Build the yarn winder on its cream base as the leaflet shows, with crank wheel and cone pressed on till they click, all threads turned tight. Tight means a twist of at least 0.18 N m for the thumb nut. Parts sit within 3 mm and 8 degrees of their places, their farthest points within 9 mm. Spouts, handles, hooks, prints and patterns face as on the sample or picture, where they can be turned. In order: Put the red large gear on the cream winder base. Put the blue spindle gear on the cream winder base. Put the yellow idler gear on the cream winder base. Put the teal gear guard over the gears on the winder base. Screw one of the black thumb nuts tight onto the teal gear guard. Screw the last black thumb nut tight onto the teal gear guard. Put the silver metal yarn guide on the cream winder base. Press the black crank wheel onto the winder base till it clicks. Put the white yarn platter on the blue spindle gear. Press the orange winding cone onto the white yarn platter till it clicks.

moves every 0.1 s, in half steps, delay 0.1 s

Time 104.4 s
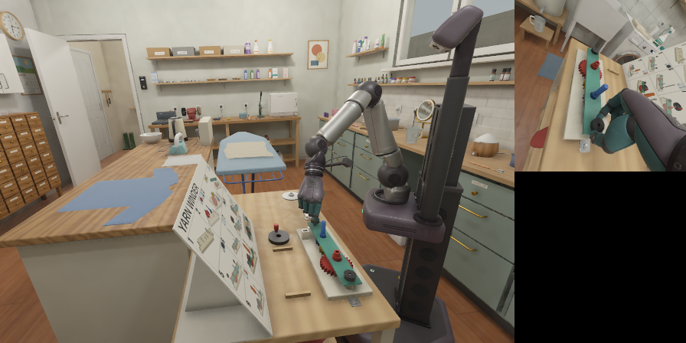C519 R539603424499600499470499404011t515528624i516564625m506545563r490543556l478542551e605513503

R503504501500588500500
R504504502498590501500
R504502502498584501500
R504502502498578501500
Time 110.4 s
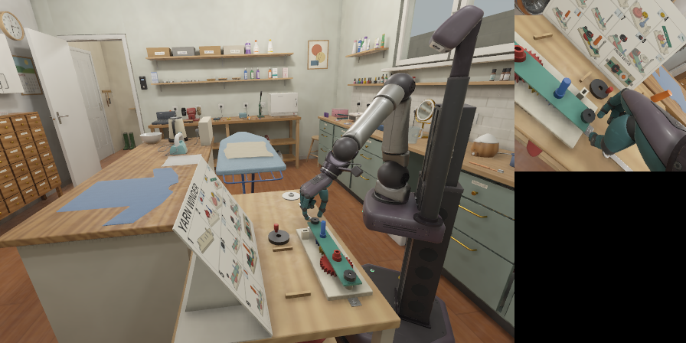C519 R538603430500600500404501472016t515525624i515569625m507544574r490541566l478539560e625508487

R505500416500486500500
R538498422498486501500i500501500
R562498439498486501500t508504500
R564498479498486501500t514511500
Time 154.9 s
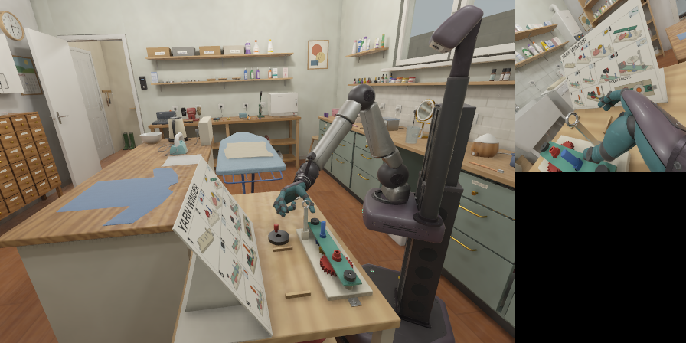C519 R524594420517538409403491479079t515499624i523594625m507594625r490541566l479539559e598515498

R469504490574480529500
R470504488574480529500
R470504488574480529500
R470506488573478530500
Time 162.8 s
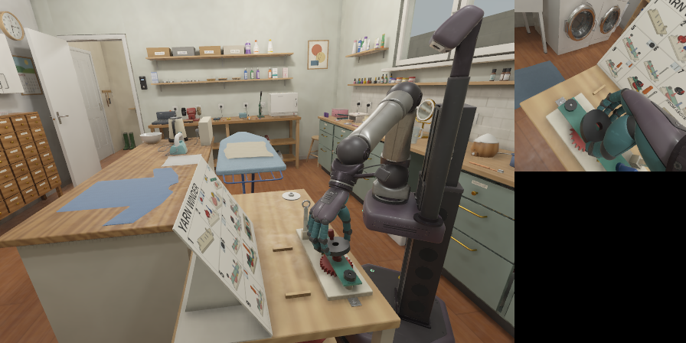C519 R542596381519598492413513452057t515509625i521582625m504582625r487576621l472578609e616515460

R500514500501500497500
R501514502
R505510501
R509508499
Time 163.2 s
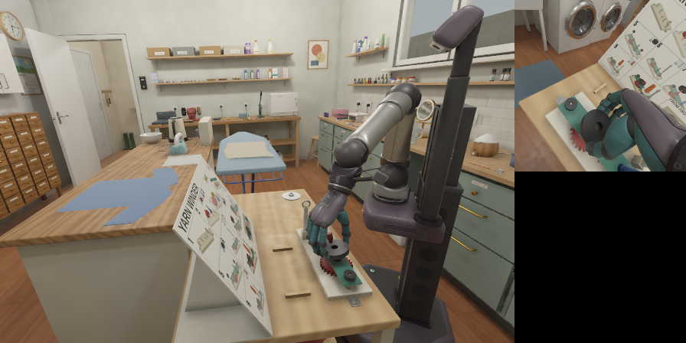C519 R542598381520598492413514452057t514510625i522582626m504583626r487576621l472578609e615516459

R512504497
R514504496501500502500
R515504498504500511500
R512504497506500522500
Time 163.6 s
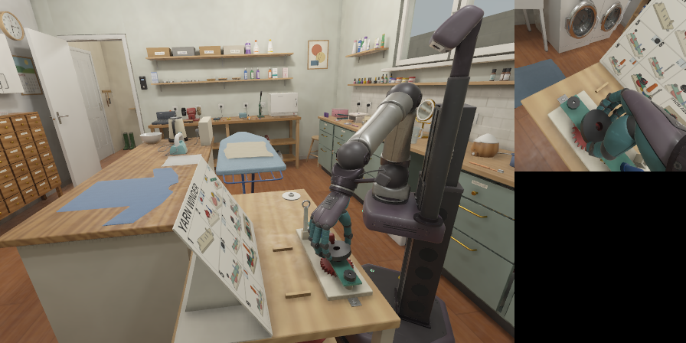C519 R544599381520598493413514452057t514510625i522582626m504583626r487576621l472578609e615516459

R511502498508500530500
R509502499508500530500t503522497i499486498m500490498e546500480
R505506501507500524500e537502481
R503508501506500518500
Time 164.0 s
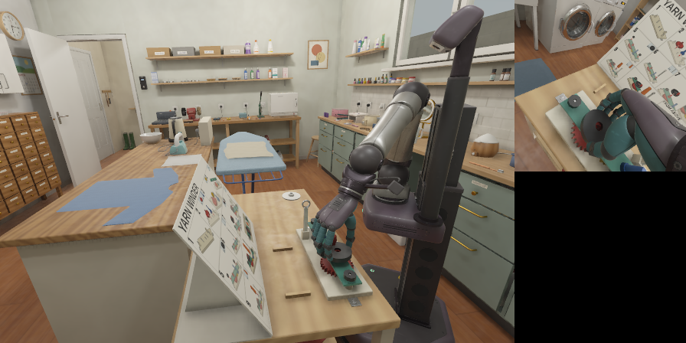C519 R544600380506600497412504453057t514510624i521582626m504583626r487576621l472578609e620515458

R501510502
R498508501
R499506503
hold
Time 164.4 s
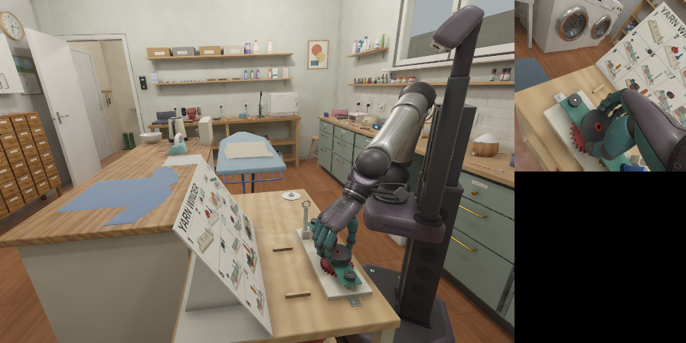C519 R544601380500600499412499453057t515509624i521581625m504582625r487576621l472578609e624515456

hold
Rt502524497m500492499
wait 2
Rt503538492i499480497m500488498
R501506502t505552483i499472493m500484496
R501508502t505553482i499471493
R501510502t505554481i499469492m501481496r500498500l500497500
R501514502i500468492
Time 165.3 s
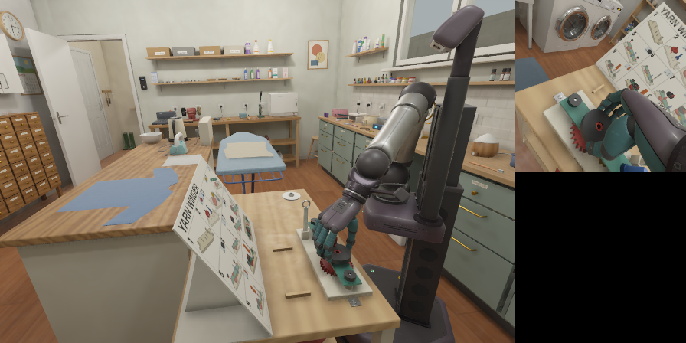C519 R544602380500600499412499453056t515511624i520582625m504582625r487576621l472578609e624515455

R501518502
R501524502r501493499
R501528502
R501532502
R501538502m500482496r500493499
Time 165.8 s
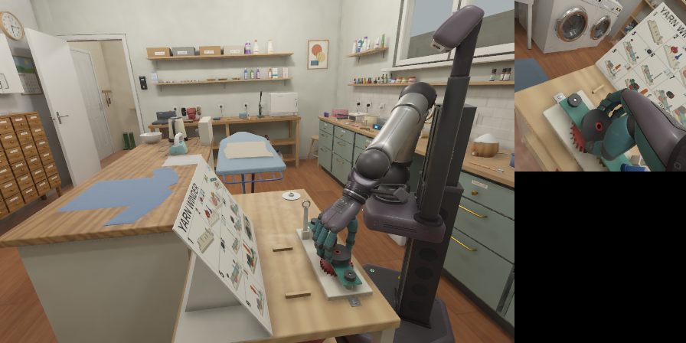C519 R544602380500600498412499453056t515510624i521581625m504582625r488573621l472575609e624516455

R502540503r500495499
R501542502
R502544503i499470493r500498500
hold
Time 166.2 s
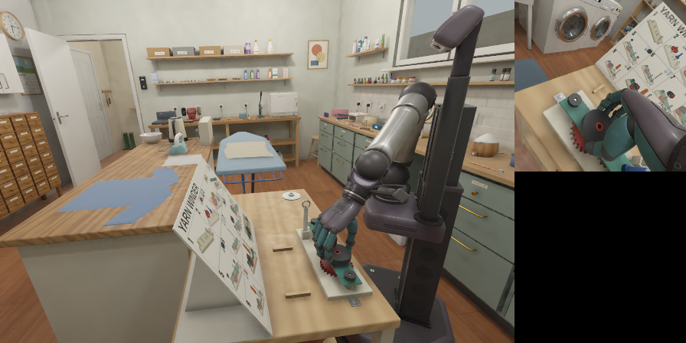C519 R544602380499600498412498453056t515509624i521580625m504581625r487572621l472575609e623516455

hold
hold
R502532503t505552483i499472494m500484497r501500500
R502522503t504545488i499476496m500486498
R502508503t503540491i499479497m500488498
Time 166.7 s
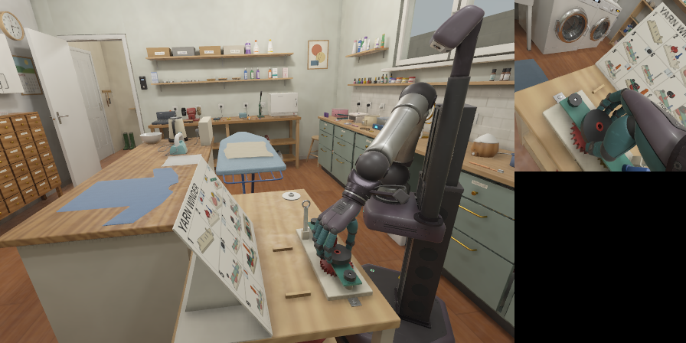C519 R544603380499600497412498453056t515509624i521580625m504581625r487572622l472575609e624516455

R502494503t503536492i499481497m500489498r500498500
R501486502t502533494i499482498
R501480502t502531495i499483498m500489499r500498499
Rt502529495m500490499r500500499
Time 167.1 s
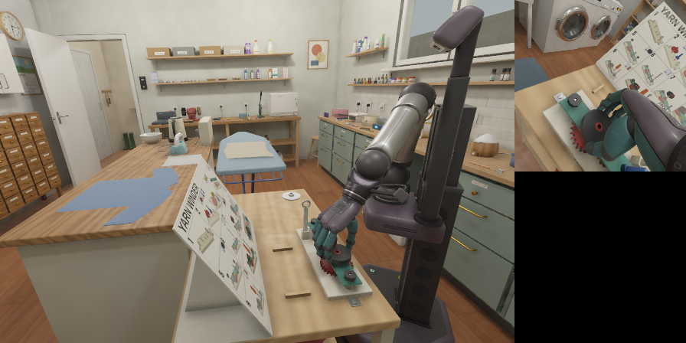C519 R544602380500600499412499453057t515509624i521581625m504581625r487573622l472575609e624516455

Rt501528496i500483498
Ri500484498r501498500
Rt501527496
hold
Rt501526496
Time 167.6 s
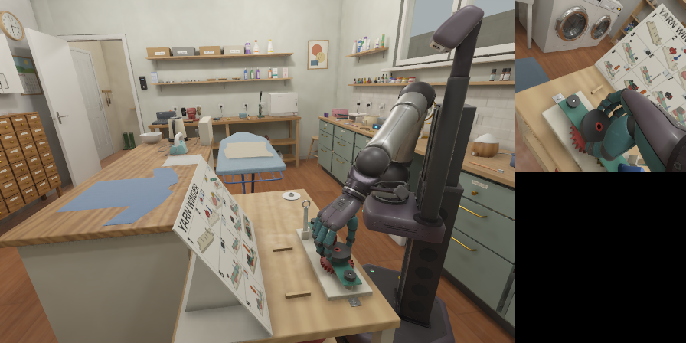C519 R544600381500600499412499453057t515509624i521581626m504581626r488573622l472575609e624515456

Rr500499500
R503504501t500526496i500485498
R503512501
R503514501
hold
R502506503
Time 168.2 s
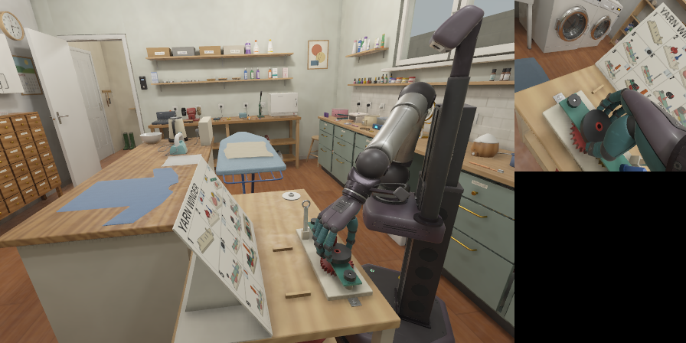C519 R544602380500600499412499453057t515509624i521581626m504582626r487573622l472575609e624515456

hold
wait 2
R501500502t500513499i500492499m500495499r500499500
R501498502t500501500i500500501m500499500r500499500
Rt500498500i500502500m500502500r500502500l500502500
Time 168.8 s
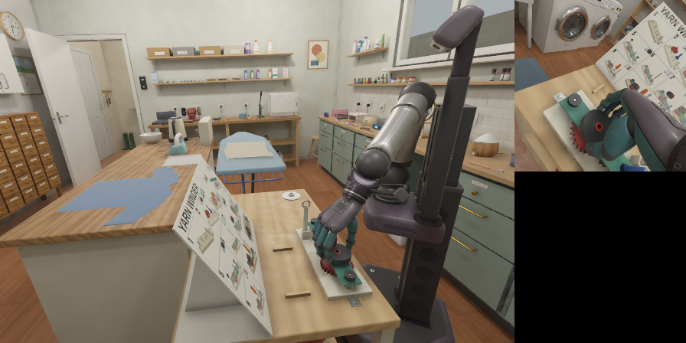C519 R544602380500600499412499453058t515508624i521581625m504582626r487573622l472575609e624515456

R501494502t500496500i500504500m500504500r500505500l500505500
R501482502t500491500i500510500m500510500r500514500l500513500
R499466503t500490500i500512500m500512500r500518500l501516499
R497440511t500494500i500508500m500508500r500516499
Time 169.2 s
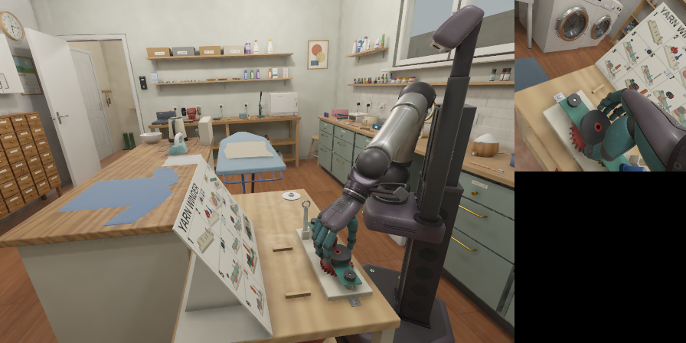C519 R544601381500600499412500453072t515502624i521589626m504589626r487582622l472584609e624515456

R490416522t500499500
R477404548501498502500t500502500l500503499
R463408575
R447434600504496502500
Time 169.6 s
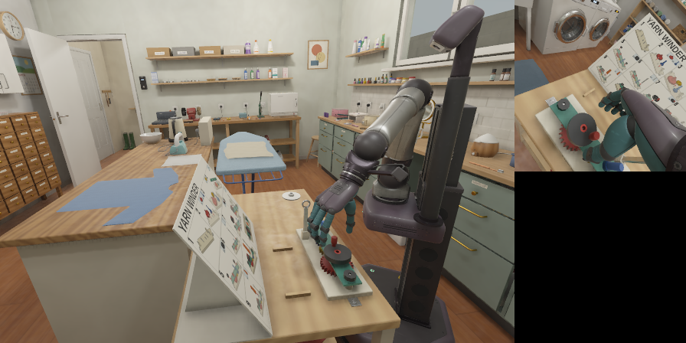C519 R542589384500600499412499452080t515499624i521594626m504594626r487594621l473594608e624513461

R439464618504496502500
R434490629505494501500
R433504631504494502500
R436512637504494502500
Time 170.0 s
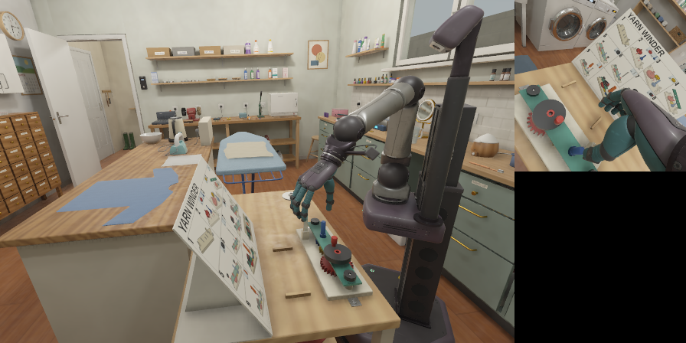C519 R532583402499600501413499450080t515499624i521594626m504594626r487595621l472595607e623510470

R441516638505496504500
R451518642505496504500
R461518643506496503500
R471518646506494503500
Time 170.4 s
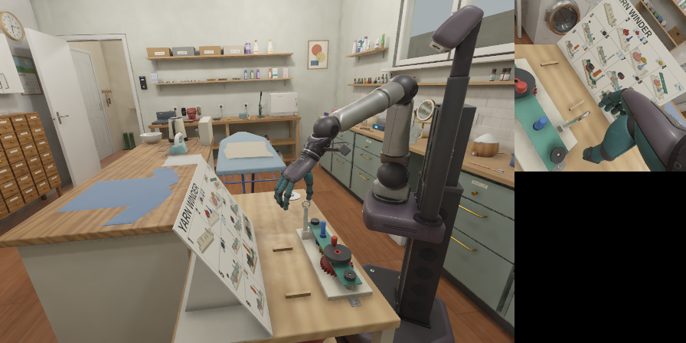C519 R523586423497600503415499448080t515499624i521594626m504594626r487595621l472595607e622509477

R481516647
R494518649505494504500
R504518650505494504500
R516518650506494503500
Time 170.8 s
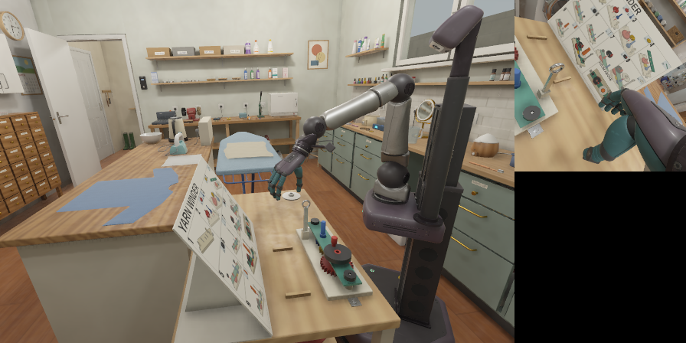C519 R520588446495600506416499445080t515499624i521594626m504594626r487595621l472595607e623508483

R526516649506494503500
R532516648
R536518646505494501500
R538520645505494501500
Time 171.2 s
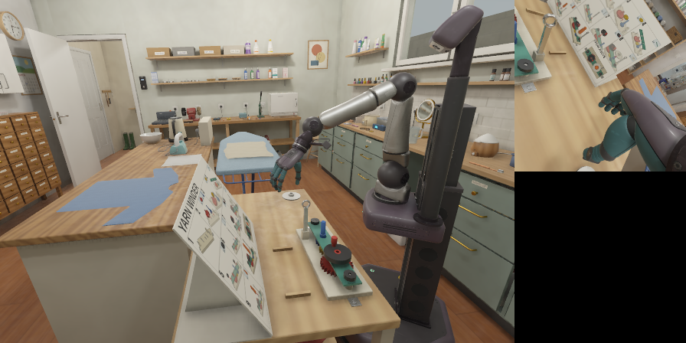C519 R523591469494599508418499443080t515499624i521594626m504594626r487595621l472595607e628507489

R539526639505494501500
R534540619504496502500
R528558592
R518562559503498501500
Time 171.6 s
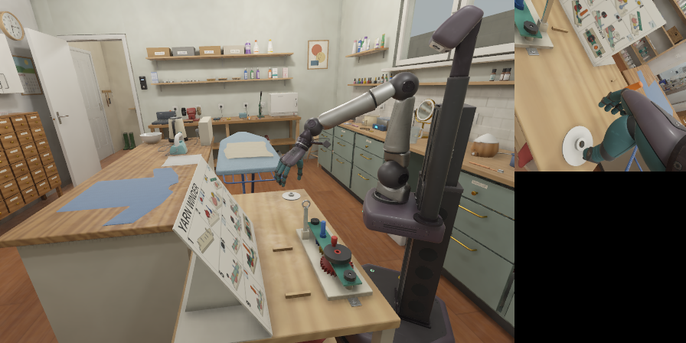C519 R528595488493599510419500441080t515499624i521594626m504594626r487595621l472595607e631507491

R510554533
R504536514
hold
hold
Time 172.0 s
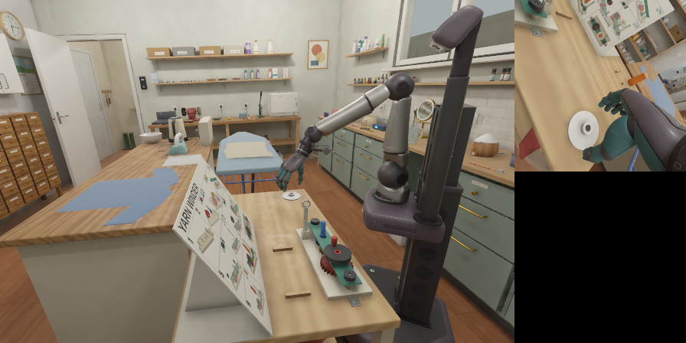C519 R530604495492599511420500440080t515499624i521594626m504594626r487595621l472595607e628507490

hold
R503498501
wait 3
R503502501t500512500i500490500m500489500r500487500l500489502
R503506501
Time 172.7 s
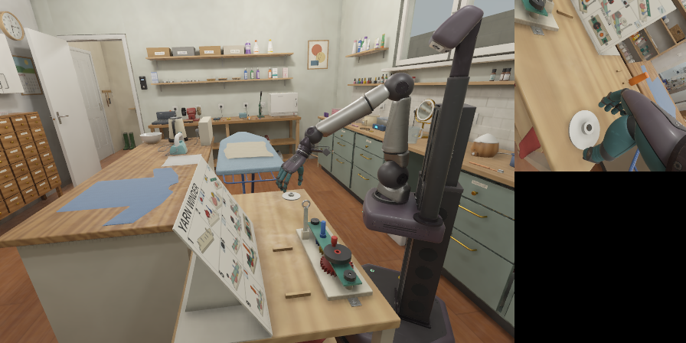C519 R530604495492599511420501440079t515499624i521594626m504594626r487594621l472595607e627507490

R503512501499500503500t500511500i500490500m500489500r500487500l500489501
R503514501t500510500i500490500m500488500r500489500l500494500e491502492
R503518501t500510500i500489500m500494500r500495500l500495500
R504522500i500496500m500494500r500495500l500495500
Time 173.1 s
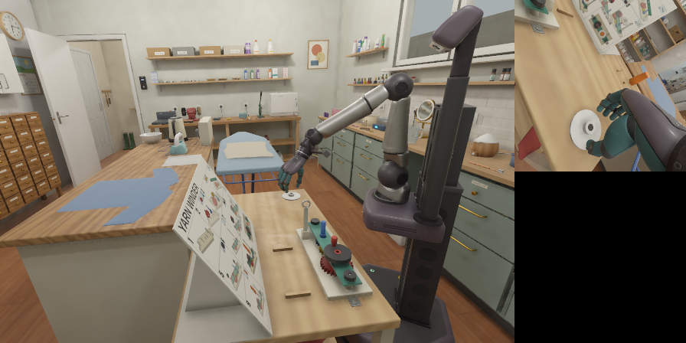C519 R530606495491599511420500440050t515514625i521580626m504578626r487577621l473581609e626507490

R503524501t500503500i500495500m500496500l500496500
R503524501t500499499i500497499m500498499l500497500
R503520501t501505499i499493499m500497499
R503518501t500501500i500499500m500499500
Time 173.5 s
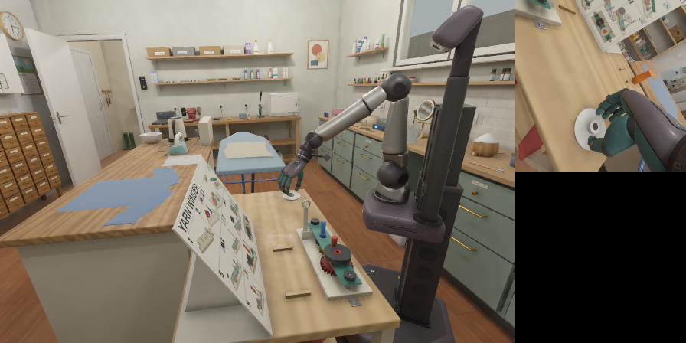C519 R530610495491599511420500440040t515519624i521574626m504574626r487575621l472576609e624508489

R503514501i500501500
R503510501
hold
hold
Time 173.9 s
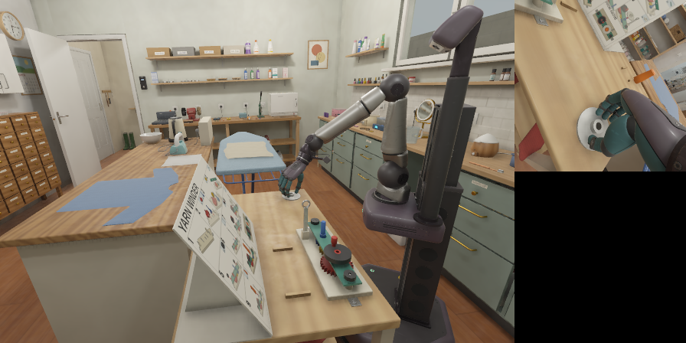C519 R530612495491599511420500440038t515520624i521573625m504573626r487574621l472576609e622508488

hold
Rt500506500i500495500m500493500r500494500l500494500
Rt500512500i500489500m500487500r500488500l500488500
Rt500512500i500488500m500487500l500488500
Rt500509500i500490500m500494499l500495500
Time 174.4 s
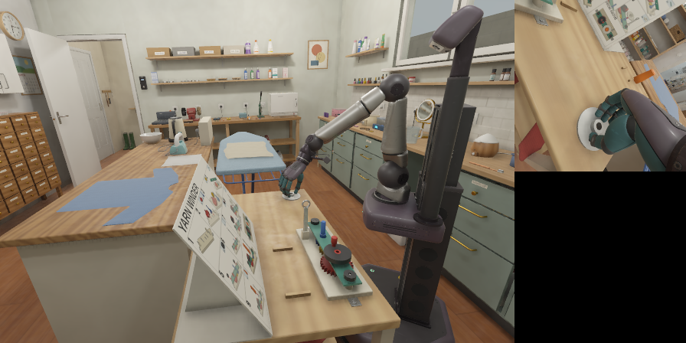C519 R530612495491599511420499440023t515527625i521567625m504565626r487567621l472568609e622508488

Rt500499500m500499499r500495500l500496500
Rt500505498i500500499m500496498r500494500l500495500
Rt501514496i500496498m501493498
Rt502521493i499494497m501492497
